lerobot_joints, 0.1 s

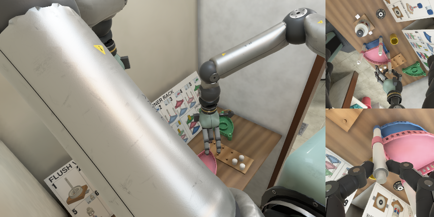R joints 94 24 -115 92 -65 4 7, 532 -121 220, -2 2 -100, -88 48 3, 12, tips 0 -15 143, 23 78 144, 0 15 145, -23 78 144. L joints 135 16 -134 80 -71 47 -63, 599 173 536, -1 0 -100, 88 -47 -1, 126, tips 0 76 145, 23 -74 147, 0 -74 147, -23 -74 147. Torso joints 921. Base. Camera 80 309 916, 68 -36 -64, -55 -83 -12
{"right_j1.pos": 94.0, "right_j2.pos": 23.8, "right_j3.pos": -115.4, "right_j4.pos": 92.5, "right_j5.pos": -65.3, "right_j6.pos": 4.0, "right_j7.pos": 7.2, "right_grip.pos": 10, "right_thumb_x.pos": 0.0, "right_thumb_y.pos": -15.5, "right_thumb_z.pos": 143.0, "right_index_x.pos": 23.0, "right_index_y.pos": 78.0, "right_index_z.pos": 144.4, "right_middle_x.pos": 0.0, "right_middle_y.pos": 14.6, "right_middle_z.pos": 145.5, "right_ring_x.pos": -23.0, "right_ring_y.pos": 78.0, "right_ring_z.pos": 144.4, "left_j1.pos": 135.5, "left_j2.pos": 15.8, "left_j3.pos": -133.6, "left_j4.pos": 80.2, "left_j5.pos": -71.2, "left_j6.pos": 47.5, "left_j7.pos": -62.8, "left_grip.pos": 100, "left_thumb_x.pos": 0.0, "left_thumb_y.pos": 75.7, "left_thumb_z.pos": 144.9, "left_index_x.pos": 23.0, "left_index_y.pos": -74.1, "left_index_z.pos": 146.5, "left_middle_x.pos": 0.0, "left_middle_y.pos": -74.1, "left_middle_z.pos": 146.5, "left_ring_x.pos": -23.0, "left_ring_y.pos": -74.1, "left_ring_z.pos": 146.5, "t1.pos": 920.6, "forward.pos": 0.0, "left.pos": 0.0, "turn_left.pos": 0.0}

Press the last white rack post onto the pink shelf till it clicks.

{"right_j1.pos": 93.3, "right_j2.pos": 23.6, "right_j3.pos": -115.5, "right_j4.pos": 92.1, "right_j5.pos": -64.9, "right_j6.pos": 3.6, "right_j7.pos": 7.0, "right_grip.pos": 0, "right_thumb_x.pos": 0.0, "right_thumb_y.pos": 5.5, "right_thumb_z.pos": 134.0, "right_index_x.pos": 23.0, "right_index_y.pos": 77.7, "right_index_z.pos": 144.5, "right_middle_x.pos": 0.0, "right_middle_y.pos": -18.4, "right_middle_z.pos": 127.5, "right_ring_x.pos": -23.0, "right_ring_y.pos": 77.7, "right_ring_z.pos": 144.5, "left_j1.pos": 135.5, "left_j2.pos": 15.8, "left_j3.pos": -133.5, "left_j4.pos": 80.4, "left_j5.pos": -71.2, "left_j6.pos": 47.4, "left_j7.pos": -62.7, "left_grip.pos": 100, "left_thumb_x.pos": 0.0, "left_thumb_y.pos": 75.8, "left_thumb_z.pos": 144.9, "left_index_x.pos": 23.0, "left_index_y.pos": -74.1, "left_index_z.pos": 146.5, "left_middle_x.pos": 0.0, "left_middle_y.pos": -74.1, "left_middle_z.pos": 146.5, "left_ring_x.pos": -23.0, "left_ring_y.pos": -74.1, "left_ring_z.pos": 146.5, "t1.pos": 920.7, "forward.pos": 0.0, "left.pos": -0.2, "turn_left.pos": 0.0}
